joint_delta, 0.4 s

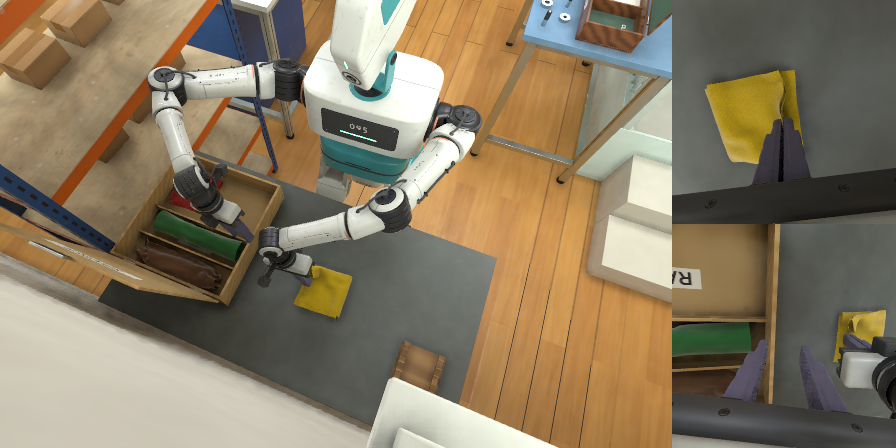R joints 110 57 -104 103 -69 81 -129, 455 -231 963, 0 24 -97, 12 96 24, 43. L joints 96 -15 -116 55 -76 86 66, 487 -34 834, 1 28 -96, 0 -96 -28, 2. Torso joints 324. Base. Camera 752 183 1983, -37 -16 -91, -35 94 -2

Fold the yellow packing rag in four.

L484469495452498511481498 B500500500
